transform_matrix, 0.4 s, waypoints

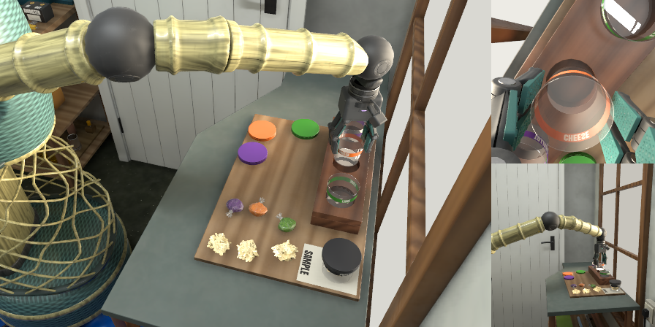R 1000 -237 934, 0 0 -100, -100 -2 0, 67. Camera 713 -983 1631, 4 70 -71, 100 -4 1
matrix: 0.021 -1.000 -0.002 1.000 -1.000 -0.021 0.003 -0.237 -0.003 0.002 -1.000 0.934; gripper: 0.067

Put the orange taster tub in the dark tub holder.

matrix: 0.021 -1.000 -0.002 1.000 -1.000 -0.021 0.004 -0.238 -0.004 0.002 -1.000 0.932; gripper: 0.062
